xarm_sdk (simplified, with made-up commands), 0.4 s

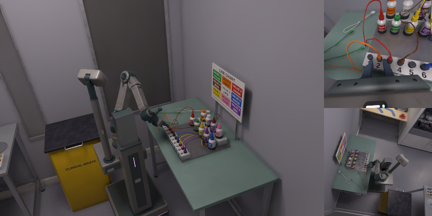R -95 -321 126, 15 -69 -71, -98 -18 -4, 28. Base. Camera -1606 340 1295, 78 -33 -53, -44 -89 -9
arm.set_servo_cartesian([-94.7, -320.7, 126.0, -176.6, -44.8, -82.2])
arm.set_gripper_position(213)
base.move(0.0, 0.0, 0.0)

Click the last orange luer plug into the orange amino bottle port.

arm.set_servo_cartesian([-62.2, -363.4, 173.0, -157.6, -43.0, -89.5])
